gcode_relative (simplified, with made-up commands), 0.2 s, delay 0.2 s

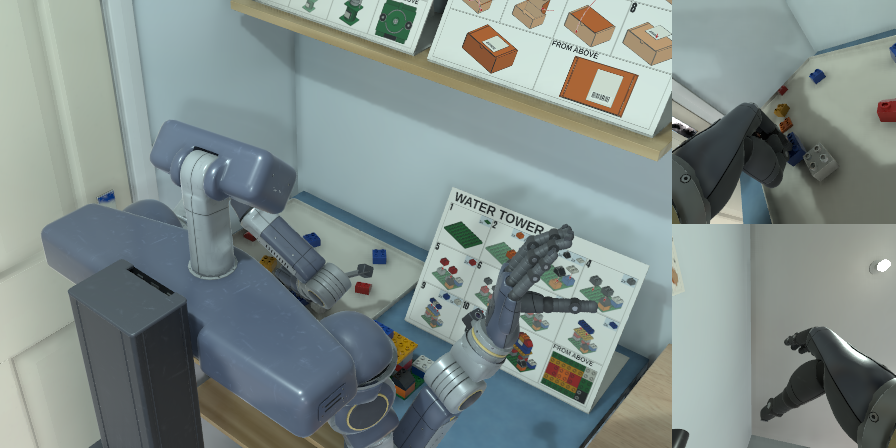R 294 -415 530, 53 -74 42, -13 41 90, 96, tips 15 -12 123, 21 106 124, 4 106 125, -13 107 122, -28 104 102. L 457 236 35, 14 31 -94, -38 -86 -34, 0, tips 21 -44 80, 17 -48 125, 6 -44 74, -10 -40 66, -22 -38 60. Base. Camera -584 -744 1229, 62 53 -58, 65 -76 1

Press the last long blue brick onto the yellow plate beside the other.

T2 G91 G1 X1.3 Y-0.8 Z1.7
